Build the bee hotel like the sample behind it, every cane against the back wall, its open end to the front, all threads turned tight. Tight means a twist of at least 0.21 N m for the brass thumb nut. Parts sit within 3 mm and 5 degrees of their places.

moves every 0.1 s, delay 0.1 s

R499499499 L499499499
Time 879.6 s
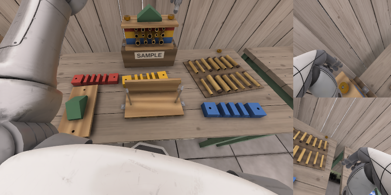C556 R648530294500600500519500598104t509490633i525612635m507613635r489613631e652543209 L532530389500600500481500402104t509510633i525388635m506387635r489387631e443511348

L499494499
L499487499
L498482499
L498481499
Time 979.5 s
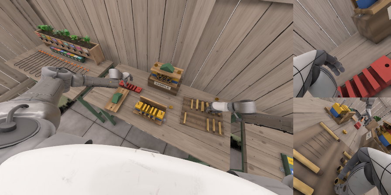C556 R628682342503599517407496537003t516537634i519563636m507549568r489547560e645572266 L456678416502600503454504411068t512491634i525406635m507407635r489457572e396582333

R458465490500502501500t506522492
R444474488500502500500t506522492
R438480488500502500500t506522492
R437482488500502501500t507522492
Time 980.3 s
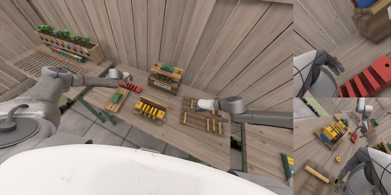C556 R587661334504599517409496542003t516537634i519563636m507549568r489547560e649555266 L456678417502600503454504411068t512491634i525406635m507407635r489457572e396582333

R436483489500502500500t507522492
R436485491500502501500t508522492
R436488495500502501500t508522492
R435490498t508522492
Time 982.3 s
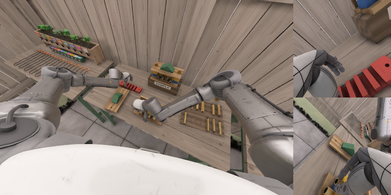C556 R485667338505599516413496549003t516537634i519563636m507549568r489547560e584578321 L457678416502600503454504411068t512491634i525406635m507407635r489457572e397582333

Rt511522492
Rt511522492
R502499499t511522492
R503499499t511522492
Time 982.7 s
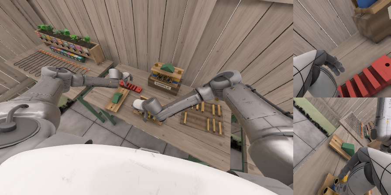C556 R485667338505599516413496549003t516537634i519563636m507549568r489547560e584579321 L457678416502600503454504411068t512491634i525406635m507407635r489457572e397582333

Rt511522492
Rt511522492
Rt511522492
Rt511522492
R501502500500502500500t511522492
R499507502501506499500t511522492
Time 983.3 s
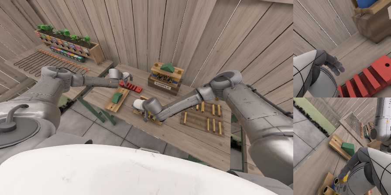C556 R485667338505599516413496549003t516537634i519563636m507549568r489547560e585579321 L457678416502600503454504411068t512491634i525406635m507407635r489457572e397582333

R498511503502508499500t511522492
R498514502502506499500t511522492
R501514503501504500500t511522492e495512496
R503512505t501513495
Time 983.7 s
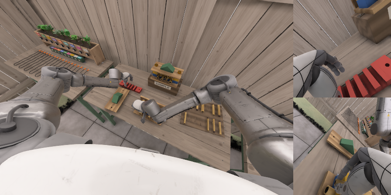C556 R485671340507598517417496556000t518545632i520555633m507549568r489547560e582584319 L457678416502600503454504411068t512491634i525406635m507407635r489457572e397582333

R504507505t500511496i500488495m500500501
Rt499503499i499497498m500499505r500498504
R504501504t498492502i498509502m500498509r500499507
R505501505t498488502i498514502m500499509r500497510
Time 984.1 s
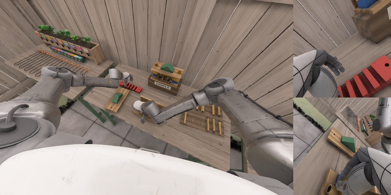C556 R485675341507598517418496557000t518544632i518555633m507549569r489546561e582586319 L457678417502600503454504411068t512491634i525406635m507407635r489457572e397582334

Rt498488502i498515503m500500504
Rt498490501i498508501m500500502
Rm500500502
Rt500499500
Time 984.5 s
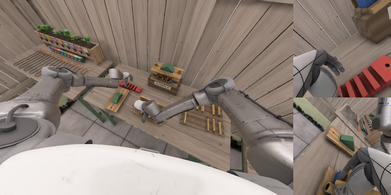C556 R486675342507598517418496557011t515532634i517570636m507548577r489543571e582586318 L457678416502600503454504411068t512491634i525406635m507407635r489457572e397582333

Rt500501500m500500502
Rt500502500
Rt500503500
Ri500499500
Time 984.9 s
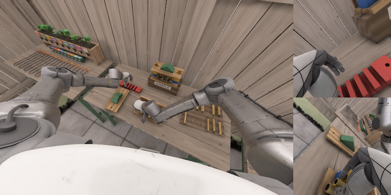C556 R486675342507598517418496557013t515530634i516570635m507547579r489543571e582586319 L457678416502600503454504411068t512491634i525406635m507407635r489457572e397582333

hold
Rt500503500
hold
R499499498t501504499
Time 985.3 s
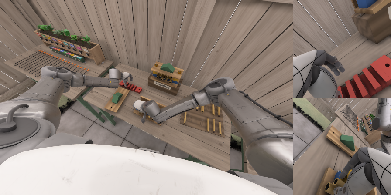C556 R486675342507598517418496557012t515530635i516569635m507547580r489543571e582586318 L457678416502600503454504411068t512491634i525406635m507407635r489457572e397582333

hold
hold
hold
R500488499t501505499
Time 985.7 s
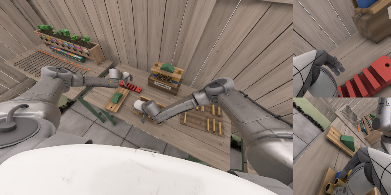C556 R485675341507598517418496557012t515530635i516569635m507547580r489543571e582586319 L456678416502600503454504411068t512491634i525406635m507407635r489457572e397582333

R499475498
R500459495500501500500e503469512
R506452492500503500500t501505499e507465511
R527459492500510500500t500499500e524473502
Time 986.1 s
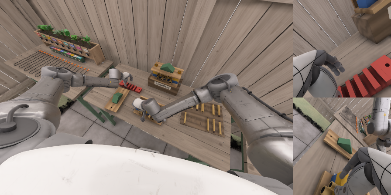C556 R485666341507598517418496558008t516534634i516569635m507547580r489543571e583580321 L456678416502600503454504411068t512491634i525406635m507407635r489457572e397582333

R549474494499518500500t499497501e540486491
R564487495499522501500e549496482
R569495496499523501500e551500476
R569499497499523501500e548501473
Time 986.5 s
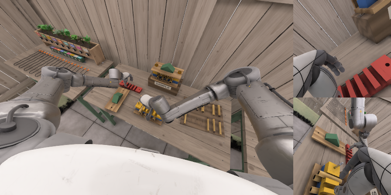C556 R502654338509598515432495573010t516532634i516569635m507547580r489543571e598573318 L457678416502600503454504411068t512491634i525406635m507407635r489457572e397582333

R568499498499524501500e547500470
R568500498499524501500e545498468
R568500498499525500500e542497467
R567501501499527501500e536496468
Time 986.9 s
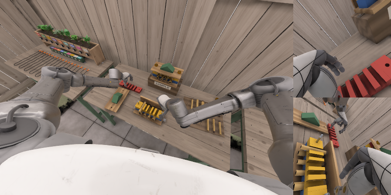C556 R529653338511599510460495592010t515532635i516569635m507547580r489543571e617573306 L456678416502600503454504411068t512491634i525406635m507407635r489457572e397582333

R564502505499530501500e530497471
R558504508500531501500e521500477
R551504511500532501500e513502484
R544506514500532501500e505505491
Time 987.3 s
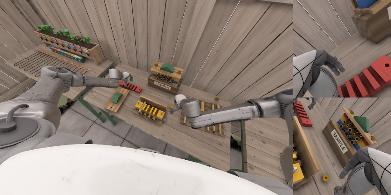C556 R555654340511599504500496600010t515532635i516569635m507547580r489543571e630572294 L456678417502600503454504411068t512491634i525406635m507407635r489457572e396582333

R538507516501532501500e499508497
R534507517501532501500
R533507517501532501500
R533507517501532500500
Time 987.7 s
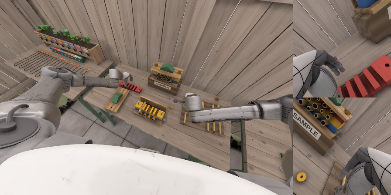C556 R572657346509600499544497590010t515532635i516569635m507547580r489543571e632574290 L456678416502600503454504411068t512491634i525406635m507407635r489457572e397582333

R533507517501531500500e492509505
R532507517502531500500e491508507
R533507517502532500500e490509507
R533508517502532500500e489511507
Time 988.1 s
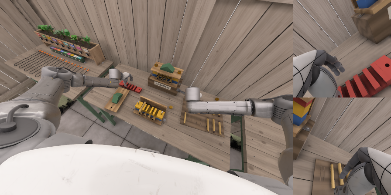C556 R585660353507600497579497561010t515532635i516569635m507547580r489543571e629578291 L456678416502600503454504411068t512491634i525406635m507407635r489457572e397582333

R532507517502532500500e488511508
R532507516502532500500e486511509
R532507516502531500500e484511511
R532506517502531499500e482510512
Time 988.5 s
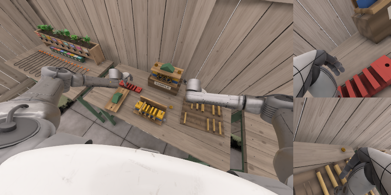C556 R598664361504600497598497520010t515532635i516569635m507547580r489543571e625582294 L456678416502600503454504411068t512491634i525406635m507407635r489457572e397582333

R532508516502531499500e479511515
R529516515502528499500e474514516
R525526512502524499500e469518516
R515529507502515499500e471518512
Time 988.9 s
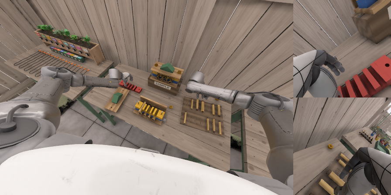C556 R611668368503600497597497476010t515532635i516569635m507547580r489543571e618586299 L456678416502600503454504411068t512491634i525406635m507407635r489457572e396582333

R506526502
R501515499 L500499498
hold
hold
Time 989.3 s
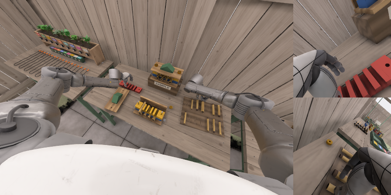C556 R615679370503600498593496463010t515532635i516569635m507547580r489543571e610593301 L456678416502600503454504411068t512491634i525406635m507407635r489457572e396582333

hold
R499507501500501500500
R497515504
R497519503
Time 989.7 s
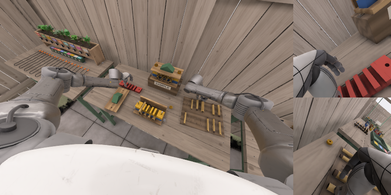C556 R615680370503600498593496463010t515532635i516569635m507547580r489543571e609593302 L456678416502600503454504411068t512491634i525406635m507407635r489457572e396582333

R499516501501500499500
R500510499
hold
hold
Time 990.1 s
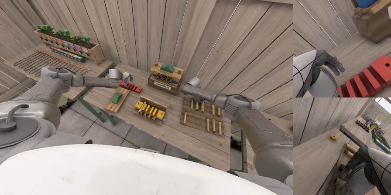C556 R615687371504600498593496462010t515532635i516569635m507547580r489543571e603597303 L456678416502600503454504411068t512491634i525406635m507407635r489457572e397582333

Rt500503500i500498500
Rt501506500i501495500
Rt501506500
Rt501506500i501495500
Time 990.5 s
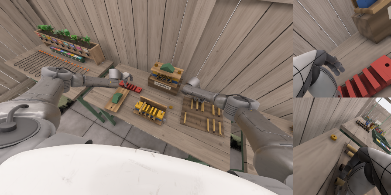C556 R615687372504600499593496462007t516534635i516568636m507547580r489543571e602597303 L456678416502600503454504411068t512491634i525406635m507407635r489457572e397582333

Rt500505499i500496499
Rt501512496i502488496m500500498r500501498
Rt502520492i503480492m500500496r500500497
R500499498t502521491i504479491r500500497
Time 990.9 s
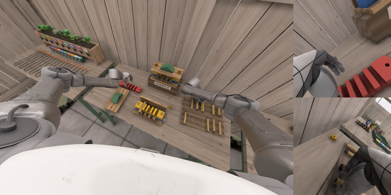C556 R615687372504600499593496462003t516537635i517566636m507547579r489543571e603597303 L456678416502600503454504411068t512491634i525406635m507407635r489457572e397582333

Rt502522492i503478492m500500497r500500497
Rt502522492m500500497r500500497
Rt502522492m500500497r500500497
Rt502521492i504478491m500500497r500501497
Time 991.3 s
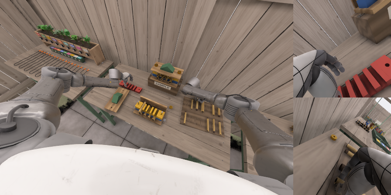C556 R615687372504600499593496462002t516538634i517565636m507547575r489544567e603597303 L456678416502600503454504411068t512491634i525406635m507407635r489457572e397582333

Rt502521492m500500497r500501497
R500497498t502521492m500500497r500501497
R500489498t502521492m500500497r500501497
R500478498500499500500t502521492m500500497
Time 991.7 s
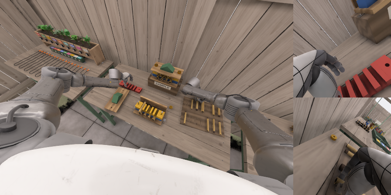C556 R615687371504600499593496462002t516538634i517564636m507548571r489545563e603597303 L456678416502600503454504411068t512491634i525406635m507407635r489457572e397582333

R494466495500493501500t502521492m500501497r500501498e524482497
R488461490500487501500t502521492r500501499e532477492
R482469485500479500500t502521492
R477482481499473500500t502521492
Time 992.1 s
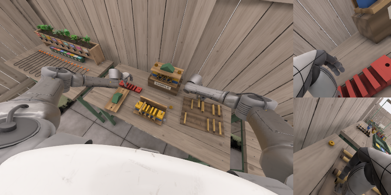C556 R612674370504600500596496471002t516538634i517564636m507548568r489546560e613590300 L456678416502600503454504411068t512491634i525406635m507407635r489457572e396582333

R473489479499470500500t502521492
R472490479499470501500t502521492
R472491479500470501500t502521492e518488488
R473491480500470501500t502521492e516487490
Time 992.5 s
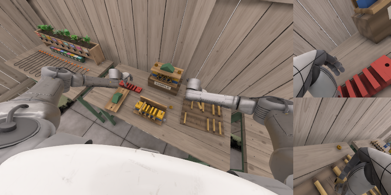C556 R602668363504600501599495511002t517538634i517564635m507549568r489546560e624586293 L456678416502600503454504411068t512491634i525406635m507407635r489457572e397582333

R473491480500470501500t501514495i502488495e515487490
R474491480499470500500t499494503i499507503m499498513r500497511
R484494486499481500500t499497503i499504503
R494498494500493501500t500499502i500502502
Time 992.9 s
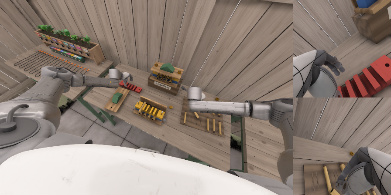C556 R591664355504600503585495552000t518545633i518557633m507548569r489545562e631580288 L456678416502600503454504411068t512491634i525406635m507407635r489457572e397582333

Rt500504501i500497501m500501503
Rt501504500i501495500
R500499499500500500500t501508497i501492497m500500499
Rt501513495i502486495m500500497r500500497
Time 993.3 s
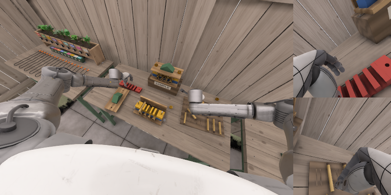C556 R589664354503600503582496557000t517544635i518559636m507547580r489543571e632580287 L456678416502600503454504411068t512491634i525406635m507407635r489457572e397582333

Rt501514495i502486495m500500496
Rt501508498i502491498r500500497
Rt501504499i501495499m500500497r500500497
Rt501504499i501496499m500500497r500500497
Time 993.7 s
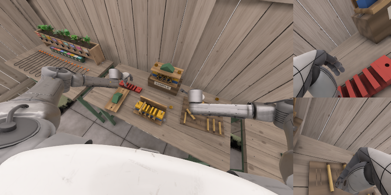C556 R589664354503600503582496557000t518545635i518557636m507547576r489543568e632580287 L456678416502600503454504411068t512491634i525406635m507407635r489457572e397582333

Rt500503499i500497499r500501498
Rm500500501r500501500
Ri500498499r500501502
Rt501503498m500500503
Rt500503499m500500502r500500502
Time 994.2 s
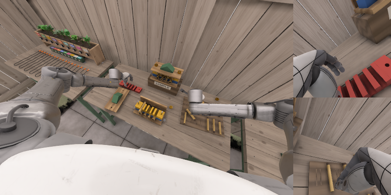C556 R589664354503600503582496557000t517543635i518556636m507547575r489544567e632580287 L456678416502600503454504411068t512491634i525406635m507407635r489457572e397582333

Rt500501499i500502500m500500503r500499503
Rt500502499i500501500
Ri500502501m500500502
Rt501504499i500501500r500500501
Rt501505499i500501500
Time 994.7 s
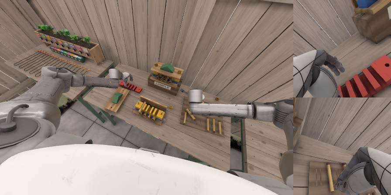C556 R589664354503600503582496557000t517542635i518555636m507547579r489543570e632580287 L456678416502600503454504411068t512491634i525406635m507407635r489457572e397582333

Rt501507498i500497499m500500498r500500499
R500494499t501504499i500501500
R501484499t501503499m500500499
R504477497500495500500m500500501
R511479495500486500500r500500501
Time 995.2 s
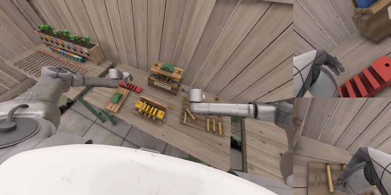C556 R589661353503600503582496557000t517542635i518555635m507547577r489543569e632579287 L456678416502600503454504411068t512491634i525406635m507407635r489457572e397582333

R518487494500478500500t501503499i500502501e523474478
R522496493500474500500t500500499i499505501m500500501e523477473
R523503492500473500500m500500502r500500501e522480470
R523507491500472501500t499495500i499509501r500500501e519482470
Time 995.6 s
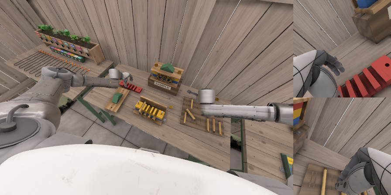C556 R595656352503600503564495577000t517542634i518556636m507547579r489543570e641569279 L456678416502600503454504411068t512491634i525406635m507407635r489457572e397582333

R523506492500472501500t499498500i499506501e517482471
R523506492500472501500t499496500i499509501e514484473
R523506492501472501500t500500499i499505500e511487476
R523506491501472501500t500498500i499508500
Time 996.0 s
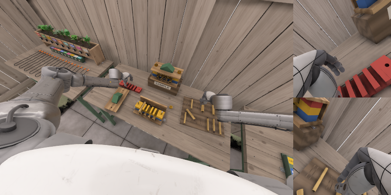C556 R604658349501600504529496596000t517538634i518558636m507547580r489543571e648562267 L456678416502600503454504411068t512491634i525406635m507407635r489457572e396582333

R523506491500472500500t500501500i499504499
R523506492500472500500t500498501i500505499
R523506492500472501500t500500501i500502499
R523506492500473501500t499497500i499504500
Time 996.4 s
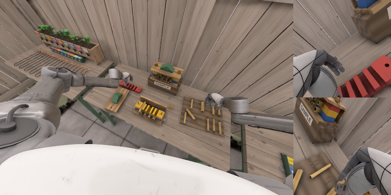C556 R613661346500600504489496599001t516538634i517563636m507547580r489543571e651558259 L456678417502600503454504411068t512491634i525406635m507407635r489457572e396582333

R522506492500473500500
R523506492500472500500i499503500
R523506491500472500500t500498500i500503500
R522506492500473501500
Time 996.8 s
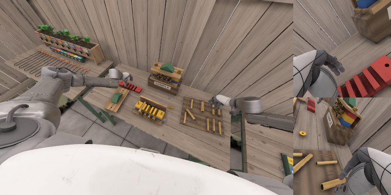C556 R623664343498600504451496587006t516535634i517566635m507547580r489543571e652559255 L456678417502600503454504411068t512491634i525406635m507407635r489457572e396582333

R521506493500473500500t500498500i500503500
R521506493499473500500
R520509493499473500500t499498500i499503500
R519516493499475500500
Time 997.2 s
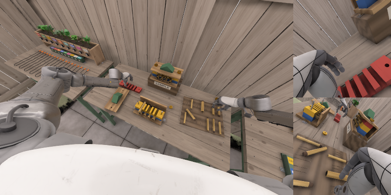C556 R632667340497600503421496562009t516533634i517569635m507547580r489543571e650563259 L456678417502600503454504411068t512491634i525406635m507407635r489457572e396582333

R514523495500481500500
R507526497500490500500
R501522498499496499500
R499511498
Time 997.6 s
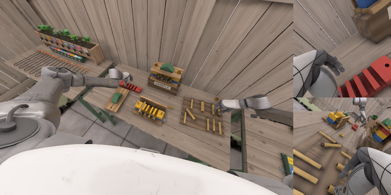C556 R639676338495600502408495538011t515532634i516570635m507547580r489543571e645574267 L456678416502600503454504411068t512491634i525406635m507407635r489457572e396582333

R498501499500500499500
R498498499
hold
hold
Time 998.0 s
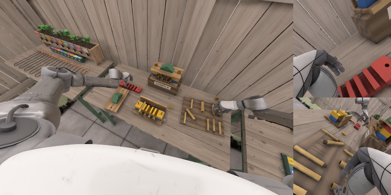C556 R639679338496600501407496537011t515532634i516570635m507547580r489543571e644576268 L456678416502600503454504411068t512491634i525406635m507407635r489457572e396582333

hold
R499499500
hold
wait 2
R498506500
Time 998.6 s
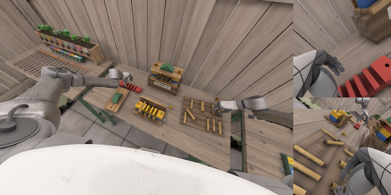C556 R639679338496600501407496537011t515532634i516570635m507547580r489543571e643576268 L456678416502600503454504411068t512491634i525406635m507407635r489457572e396582333

R498514500
R498518500
R498516500
R498510499
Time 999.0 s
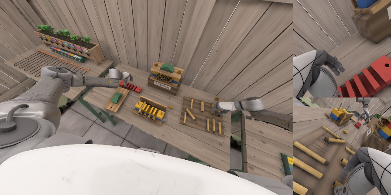C556 R638684339496600501407496537011t515532634i516570635m507547580r489543571e641581270 L456678417502600503454504411068t512491634i525406635m507407635r489457572e396582333

hold
hold
Rt500502500i500499500
Rt501506500i500496500
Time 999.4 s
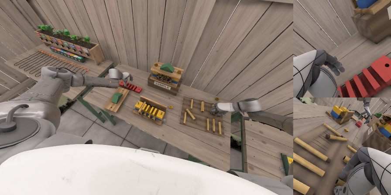C556 R638687339496600501407496537011t515532634i516570635m507547580r489543571e640583270 L456678416502600503454504411068t512491634i525406635m507407635r489457572e396582333

hold
Rt501505500i501496500
Rt501505500i501496500
Rt501504499i501496499
